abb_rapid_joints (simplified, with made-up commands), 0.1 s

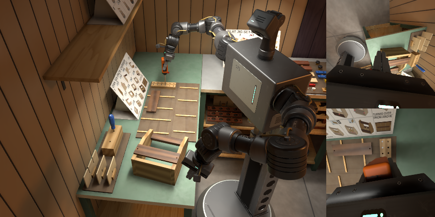R joints 104 114 -111 89 -64 -3 83, 234 -763 196, 30 -10 -95, -32 -95 0, 42. L joints 115 42 -120 122 -53 0 29, 499 223 310, 21 -24 -95, 62 -72 32, 0. Torso joints 909. Base. Camera 822 851 1264, -25 -72 -65, -93 36 -3
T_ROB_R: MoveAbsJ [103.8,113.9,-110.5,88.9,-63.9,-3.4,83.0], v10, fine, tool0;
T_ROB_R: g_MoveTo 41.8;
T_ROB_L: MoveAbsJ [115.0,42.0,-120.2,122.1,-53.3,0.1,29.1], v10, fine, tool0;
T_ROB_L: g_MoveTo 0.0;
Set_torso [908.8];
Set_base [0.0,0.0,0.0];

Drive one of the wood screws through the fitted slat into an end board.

T_ROB_R: MoveAbsJ [103.9,114.0,-111.0,89.1,-63.5,-3.5,83.0], v20, fine, tool0;
T_ROB_R: g_MoveTo 31.9;
T_ROB_L: MoveAbsJ [115.0,42.1,-120.2,122.1,-53.3,0.1,29.0], v10, fine, tool0;
T_ROB_L: g_MoveTo 5.0;
Set_base [-0.1,0.0,0.0];
